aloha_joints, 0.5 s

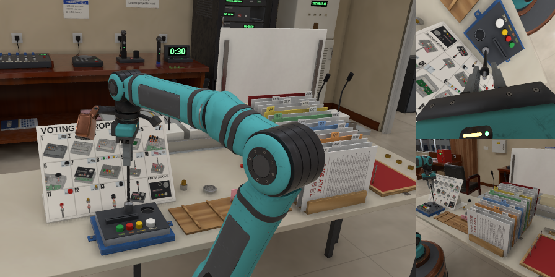R joints -35 -25 119 -1 85 -49, 340 194 220, 2 0 -100, -99 11 -2, 26. Base. Camera -781 103 737, 92 -12 -37, -10 -99 7
[-0.614, -0.442, 2.082, -0.011, 1.489, -0.851, 0.24, 0.000, 0.000, 0.000]

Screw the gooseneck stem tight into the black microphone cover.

[-0.602, -0.440, 2.081, 0.004, 1.493, -1.761, 0.24, 0.000, 0.000, 0.000]
